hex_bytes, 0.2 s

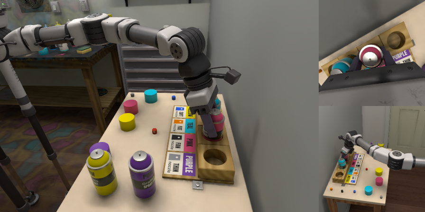R 129 324 413, 33 93 -15, -40 0 -91, 51. Camera 1248, -3 52 85, 100 6 0

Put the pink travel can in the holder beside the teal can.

7FB7FF81E8008008006FC
